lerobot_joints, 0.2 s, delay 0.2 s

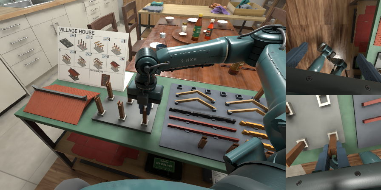R joints 95 50 -102 116 -90 81 -73, 404 -191 101, 0 1 -100, -67 -75 -1, 15. L joints 129 63 -112 107 -70 98 -103, 410 312 278, 1 1 -100, 58 -82 0, 110. Torso joints 316. Base. Head -26 43. Camera 104 -36 499, 66 -32 -68, -44 -90 0
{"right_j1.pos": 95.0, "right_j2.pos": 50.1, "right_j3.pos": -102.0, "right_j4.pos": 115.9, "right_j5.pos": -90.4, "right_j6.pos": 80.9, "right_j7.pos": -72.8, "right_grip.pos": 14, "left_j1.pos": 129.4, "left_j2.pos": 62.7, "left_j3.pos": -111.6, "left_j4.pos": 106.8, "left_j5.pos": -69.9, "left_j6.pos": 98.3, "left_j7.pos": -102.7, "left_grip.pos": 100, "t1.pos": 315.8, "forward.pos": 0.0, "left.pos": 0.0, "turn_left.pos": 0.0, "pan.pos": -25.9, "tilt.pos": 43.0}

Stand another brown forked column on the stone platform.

{"right_j1.pos": 94.9, "right_j2.pos": 50.1, "right_j3.pos": -102.1, "right_j4.pos": 115.9, "right_j5.pos": -90.5, "right_j6.pos": 80.8, "right_j7.pos": -72.8, "right_grip.pos": 27, "left_j1.pos": 129.3, "left_j2.pos": 62.7, "left_j3.pos": -111.6, "left_j4.pos": 106.8, "left_j5.pos": -69.9, "left_j6.pos": 98.3, "left_j7.pos": -102.7, "left_grip.pos": 100, "t1.pos": 315.7, "forward.pos": 0.0, "left.pos": 0.1, "turn_left.pos": 0.0, "pan.pos": -25.8, "tilt.pos": 43.0}
